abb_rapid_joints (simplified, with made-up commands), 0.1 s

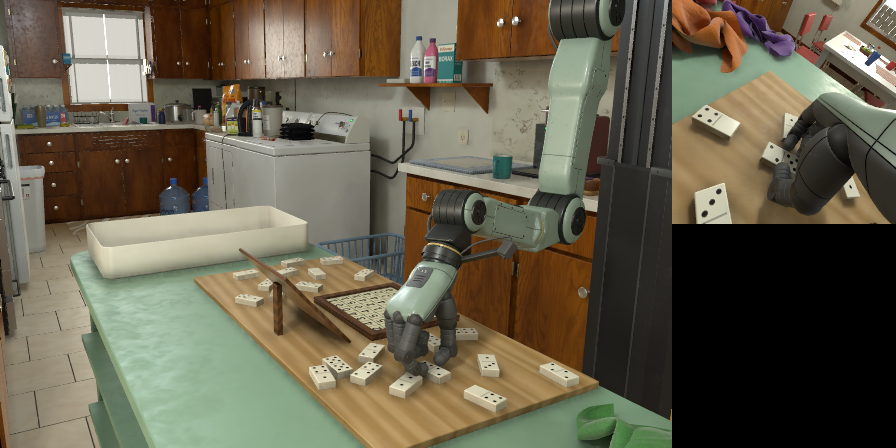R joints -32 3 104 5 -70 7, 499 314 20, -8 13 -99, 88 47 -1, 10, tips 22 35 129, 23 76 131, 8 53 90, -13 48 80. Torso joints 722. Camera 816 1125 446, -20 -95 -22, -98 21 0
MoveAbsJ [-31.8,3.0,103.8,5.0,-69.7,6.8], v10, fine, tool0;
g_MoveTo 9.8;
Set_thumb [21.9,35.3,128.9];
Set_index [23.4,75.8,131.3];
Set_middle [7.8,52.6,89.9];
Set_ring [-13.2,48.4,80.0];
Set_torso [722.3];

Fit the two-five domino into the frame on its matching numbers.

g_MoveTo 8.0;
Set_thumb [22.9,36.2,127.3];
Set_index [24.4,72.4,128.7];
Set_middle [7.8,52.1,86.9];
Set_ring [-13.2,48.4,77.0];
